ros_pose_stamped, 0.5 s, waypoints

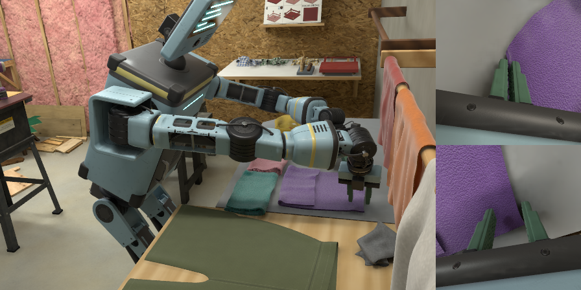R 696 -66 872, 4 30 -95, 99 -10 1, 37. L 672 132 859, 41 -52 -75, -79 -61 0, 5. Base. Camera 689 -1219 1512, -32 87 -38, 94 32 -7
right_pose: {position: {x: 0.6964, y: -0.0664, z: 0.8720}, orientation: {x: -0.733, y: -0.663, z: -0.115, w: 0.100}}
right_gripper: {position: 0.0373}
left_pose: {position: {x: 0.6721, y: 0.1323, z: 0.8594}, orientation: {x: 0.840, y: -0.412, z: 0.318, w: 0.153}}
left_gripper: {position: 0.0047}
base: {forward: 0.0000, left: 0.0000, turn_left: 0.000}

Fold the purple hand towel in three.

right_pose: {position: {x: 0.6961, y: -0.0660, z: 0.8549}, orientation: {x: -0.733, y: -0.663, z: -0.115, w: 0.100}}
left_pose: {position: {x: 0.6722, y: 0.1322, z: 0.8586}, orientation: {x: 0.840, y: -0.412, z: 0.317, w: 0.153}}
left_gripper: {position: 0.0061}
base: {forward: -0.0001, left: 0.0000, turn_left: 0.000}
